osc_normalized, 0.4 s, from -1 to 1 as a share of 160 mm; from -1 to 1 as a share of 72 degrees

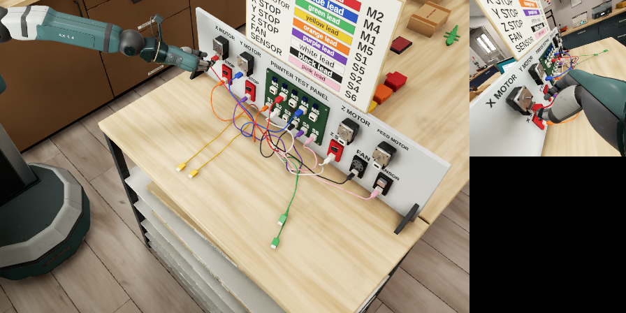R 620 683 172, 1 89 -46, 99 -6 -9, 13, tips 15 27 125, 15 67 125, 7 43 74. Base. Camera 1440 24 1009, -45 42 -78, 69 72 -1

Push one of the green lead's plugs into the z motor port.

[-0.139, -0.330, 0.184, -0.113, -0.082, 0.044, 0.69, 0.000, 0.000, 0.000, 0.000, 0.000, 0.000, 0.000, 0.000, 0.000, 0.000, 0.000, 0.000]
